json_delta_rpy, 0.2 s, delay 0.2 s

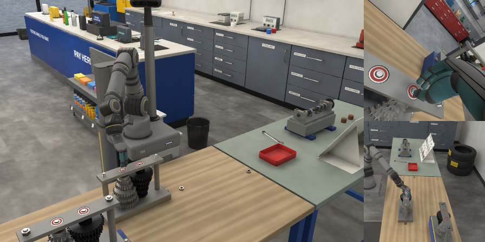R 422 -265 1033, 0 0 -100, 97 -26 0, 10, tips 13 28 105, 20 51 105, 5 51 105. Base. Camera 1488 -760 1733, -74 54 -41, 59 81 0

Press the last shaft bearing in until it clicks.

{"arm": {"position": {"x": -1.1, "y": 0.4, "z": -9.2}}}
